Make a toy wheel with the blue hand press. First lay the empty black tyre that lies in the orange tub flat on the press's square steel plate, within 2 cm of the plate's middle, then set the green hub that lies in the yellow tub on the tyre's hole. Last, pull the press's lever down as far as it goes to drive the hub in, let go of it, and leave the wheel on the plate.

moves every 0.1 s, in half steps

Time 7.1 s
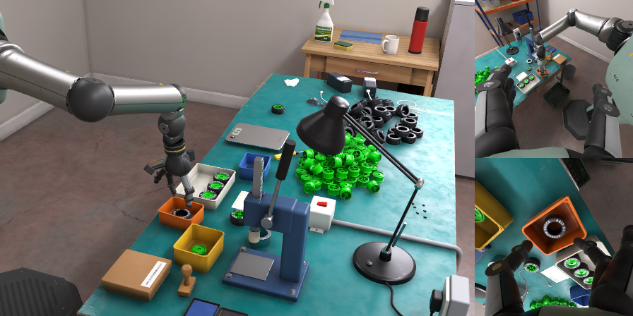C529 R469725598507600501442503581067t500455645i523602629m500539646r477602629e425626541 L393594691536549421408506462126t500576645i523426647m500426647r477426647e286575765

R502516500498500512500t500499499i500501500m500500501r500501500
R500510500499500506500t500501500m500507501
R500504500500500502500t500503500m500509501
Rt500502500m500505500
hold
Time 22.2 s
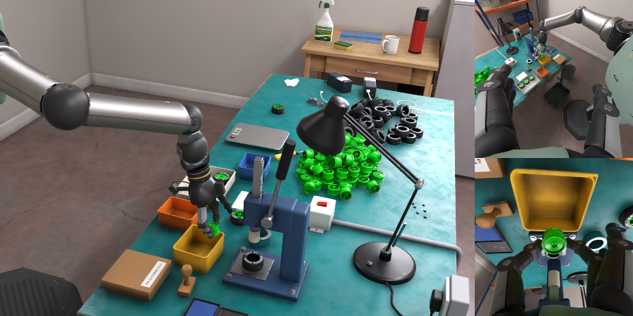C529 R495719552525596492527501596030t500476645i523585642m500523647r477585642e414624527 L393594691536549421408506462126t500576645i523426647m500426647r477426647e286575765

R526496488491504467500
R524500488491502467500
R524502488491502469500r500499500
R530508487492502473500
R535514488494502477500
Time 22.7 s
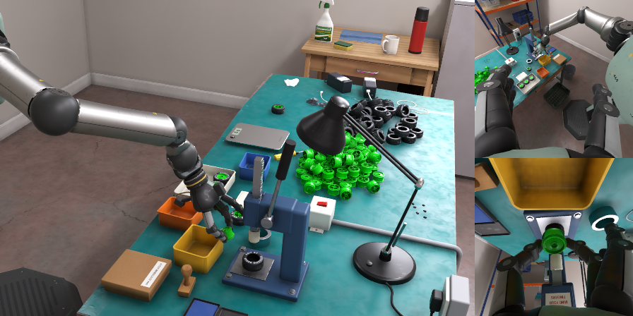C529 R503720549551585483530501595030t500476645i523584642m500523647r477585642e410626523 L393594691536549421408506462126t500576645i523426647m500426647r477426647e286575765

R539520488495502483500e515508516
R537524488496500490500
R529518491499500494500
R515512493499500496500
hold
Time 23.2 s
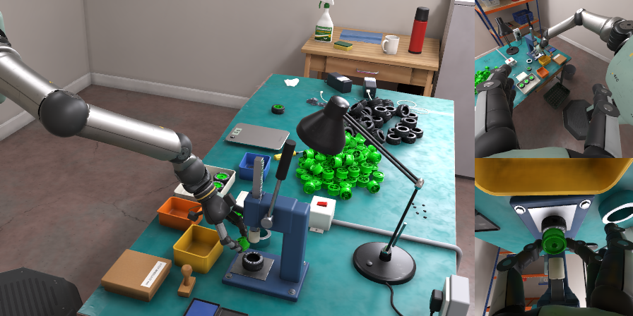C529 R512725546558579481531500595030t500476645i523584642m500523647r477584642e413628527 L394594691536549421408506462126t500576645i523426647m500426647r477426647e286575765

R500498500
hold
hold
hold
hold
R502500500502500498500
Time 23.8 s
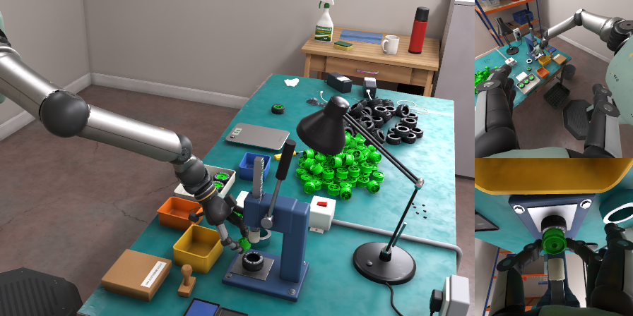C529 R513725546558579481531500595030t500476645i523584642m500523647r477584642e414629527 L393594691536549421408506462126t500576645i523426647m500426647r477426647e286575765

R508500497
R513504494504500499500
R519506493506500499500
R515508495
R508510499
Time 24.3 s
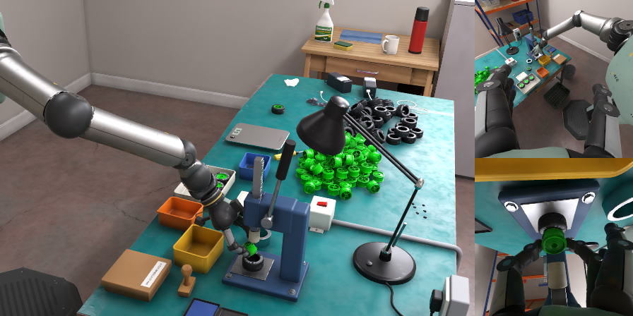C529 R517728544559579483531497595030t500476645i523584642m500523647r477584642e415630529 L393594691536550421408506462126t500576645i523426647m500426647r477426647e286575765

R504508497
R504506497
R506508497
R506508497
R506508497
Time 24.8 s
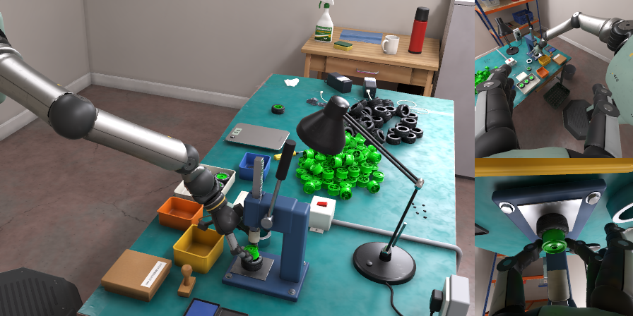C529 R519730543559579483531497595029t500476645i523584642m500523646r477584642e417632531 L393594691536549421408506462126t500576645i523426647m500426647r477426647e286575765

R504508499
R502506500
R500502500
R500502500
hold
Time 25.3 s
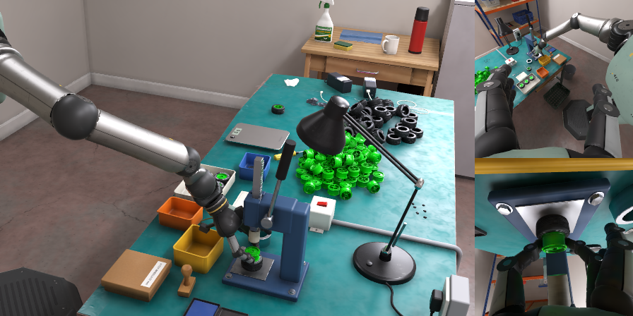C529 R520732543559579483531497595029t500476645i523584642m500523646r477584642e418633532 L393594691536549421408506462126t500576645i523426647m500426647r477426647e286575765

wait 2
Rt500503499m500496499
Rt500501500m500500501
R498498500t500499500m500501500
Rt500499500
Rt500499500m500501500
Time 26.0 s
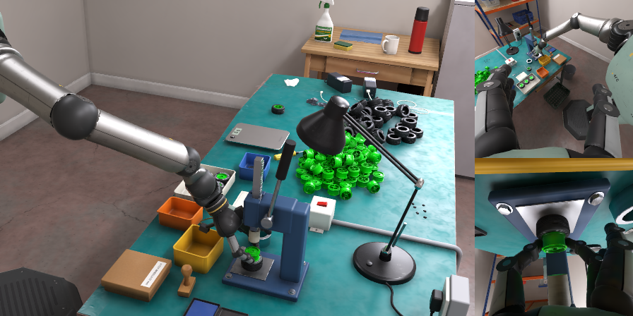C529 R520732543559579483531497595031t500475645i523584642m500524646r477584642e418633532 L393594691536549421408506462126t500576645i523426647m500426647r477426647e286575765

Rt500498500m500502500
Rt500494500i500501499m500506500r500501499
Rt500492499i500509494m500508500r500509494
Rt500494500i500513492m500505500r500511493
Rt500498500i500512492m500502500r500510494
